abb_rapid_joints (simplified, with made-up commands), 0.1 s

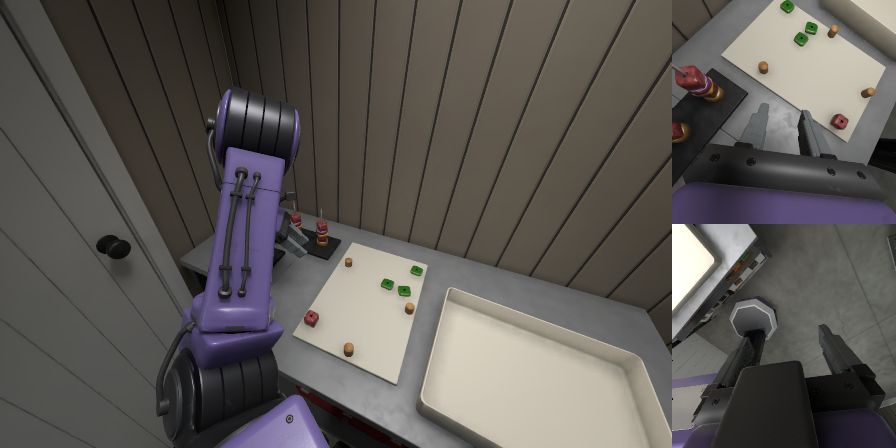R joints 170 75 46 105 42 164 135, 374 -403 356, 0 0 -100, 0 -100 0, 94. L joints 151 23 -68 105 86 -87 64, 334 570 146, 52 -36 -78, -57 -82 0, 43. Torso joints 748. Base. Head 55 36. Camera 100 72 620, 46 66 -59, 82 -58 0
T_ROB_R: MoveAbsJ [169.8,74.5,45.6,104.6,42.4,163.7,134.9], v10, fine, tool0;
T_ROB_R: g_MoveTo 94.0;
T_ROB_L: MoveAbsJ [150.6,23.1,-68.3,105.3,86.2,-86.9,64.2], v10, fine, tool0;
T_ROB_L: g_MoveTo 42.5;
Set_torso [748.3];
Set_base [0.0,0.0,0.0];
Set_head [54.8,36.2];

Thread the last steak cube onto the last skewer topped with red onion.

T_ROB_R: MoveAbsJ [169.7,74.6,45.7,104.6,42.4,163.7,134.9], v10, fine, tool0;
T_ROB_L: MoveAbsJ [148.8,15.9,-65.9,119.3,82.9,-85.1,47.8], v600, fine, tool0;
Set_base [-0.1,0.0,0.0];
Set_head [54.7,36.2];
